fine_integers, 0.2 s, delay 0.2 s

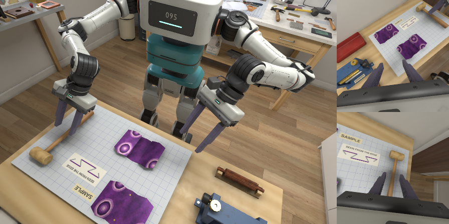R 627 -188 943, 40 -28 -87, -4 -96 28, 49. L 526 246 1020, 42 -28 -86, -57 -82 -1, 70. Base. Camera 847 256 1491, -63 -19 -75, -39 92 9
62735,-18829,94288,27876,291,5980,4913,52591,24598,102015,27688,-8633,7498,6952,0,0,0

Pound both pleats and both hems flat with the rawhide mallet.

62841,-19071,94038,27734,-130,5973,4913,52558,25095,102120,27717,-8591,7377,6952,-2,-4,-4
